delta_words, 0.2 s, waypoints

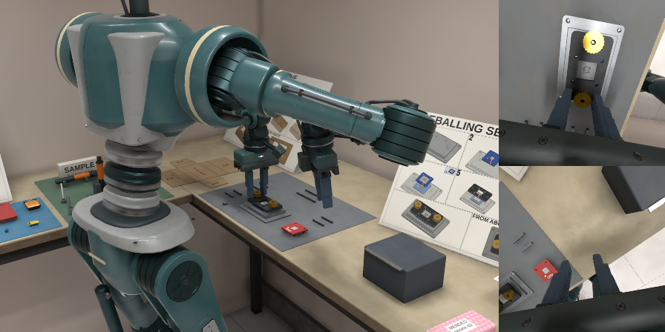R 155 505 1123, 13 99 1, 16 -1 -99, 33. L 9 594 1376, 0 100 0, -87 0 -50, 30. Base. Camera 638, -1 35 93, 100 2 0

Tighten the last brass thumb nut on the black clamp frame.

R right 0 L ccw 27
